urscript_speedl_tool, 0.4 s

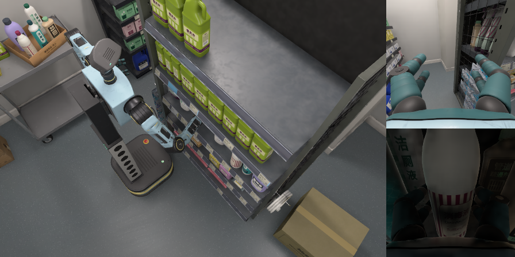R 121 1559 1105, 58 0 81, 81 0 -58, 64, tips 19 -39 131, 19 41 131, -19 41 131, -19 -39 131. L -530 1549 1344, 94 0 33, 33 0 -94, 89, tips 18 52 131, 19 -52 131, -19 -52 131, -19 52 131. Base. Camera 1655, -3 88 48, 100 3 0

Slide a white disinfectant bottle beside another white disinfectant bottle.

speedl(in_tool([0.015, 0.001, 0.000, 0.00, -0.01, -0.02]), a=5) # right
rq_move(144) # right
set_thumb([0.000, 0.000, 0.000]) # right
set_index([0.000, 0.000, 0.000]) # right
set_middle([0.000, 0.000, 0.000]) # right
set_ring([0.000, 0.000, 0.000]) # right
speedl(in_tool([0.000, 0.000, 0.000, 0.00, 0.00, 0.00]), a=5) # left
rq_move(54) # left
set_thumb([0.000, 0.000, 0.000]) # left
set_index([0.000, 0.000, 0.000]) # left
set_middle([0.000, 0.000, 0.000]) # left
set_ring([0.000, 0.000, 0.000]) # left
set_base([0.000, 0.000, 0.000])
